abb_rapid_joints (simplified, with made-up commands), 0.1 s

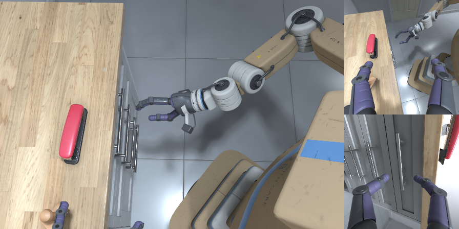R joints 57 30 -91 110 5 -41 73, 466 6 837, 66 62 -42, 41 16 90, 54, tips 0 -36 146, 0 35 146. L joints 13 140 -21 129 11 42 -166, 329 270 1082, 30 -70 -65, -91 -42 3, 126, tips 0 75 146, 0 -74 147. Torso joints 420. Camera 212 184 1718, 21 -24 -95, -78 -63 -1
T_ROB_R: MoveAbsJ [57.3,29.9,-91.0,110.0,4.6,-41.3,73.3], v10, fine, tool0;
T_ROB_R: g_MoveTo 54.4;
T_ROB_R: Set_thumb [0.0,-36.1,145.9];
T_ROB_R: Set_index [0.0,34.9,146.3];
T_ROB_L: MoveAbsJ [13.3,140.2,-21.2,129.4,11.5,42.3,-166.3], v10, fine, tool0;
T_ROB_L: g_MoveTo 126.1;
T_ROB_L: Set_thumb [0.0,74.6,146.0];
T_ROB_L: Set_index [0.0,-74.1,146.5];
Set_torso [420.0];

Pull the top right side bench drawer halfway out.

T_ROB_R: MoveAbsJ [54.2,23.2,-94.4,101.1,16.6,-39.4,60.6], v400, fine, tool0;
T_ROB_R: g_MoveTo 54.9;
T_ROB_R: Set_thumb [0.0,-35.8,146.6];
T_ROB_R: Set_index [0.0,35.6,146.3];
